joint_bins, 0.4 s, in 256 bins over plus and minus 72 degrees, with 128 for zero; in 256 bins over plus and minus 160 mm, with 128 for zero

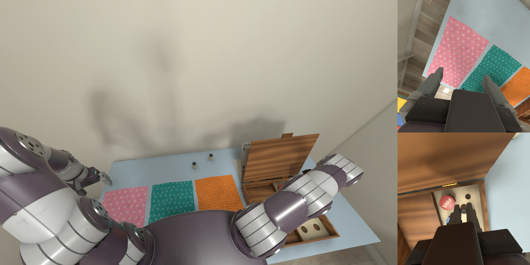R joints 71 70 7 63 17 38 -84, 274 -675 127, 19 1 -98, 1 -100 -1, 16. L joints 42 13 15 116 0 35 -22, 307 402 335, 1 1 -100, 34 -94 -1, 94. Torso joints 854. Base. Camera 21 -20 931, 68 -9 -72, -14 -99 0

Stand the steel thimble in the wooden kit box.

128 129 128 127 128 129 128 35 128 128 128 128 128 128 128 255 128 128 115 128
